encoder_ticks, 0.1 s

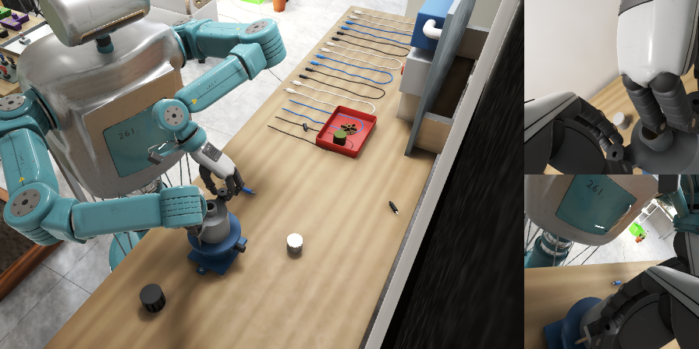R joints 98 22 -76 68 120 -100 -84, 506 -93 176, -1 0 -100, -72 69 1, 21, tips 16 28 125, 21 65 125, 4 63 125. L joints 119 8 -99 107 74 -98 122, 479 9 176, 1 0 -100, -91 -42 0, 21, tips 15 -28 125, 22 -63 126, 4 -65 126. Torso joints 231. Camera 1016 -354 920, -50 46 -73, 70 71 -3
3165,2300,1187,2826,3418,913,1091,21,16,28,125,21,65,125,4,63,125,3406,2142,918,3270,2887,929,3436,21,15,-28,125,22,-63,126,4,-65,126,231

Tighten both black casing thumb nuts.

3152,2426,1189,3017,3366,1130,1421,5,16,40,121,20,60,123,4,61,123,3393,2263,927,3377,2795,1108,3148,4,16,-39,122,21,-57,124,4,-60,124,231
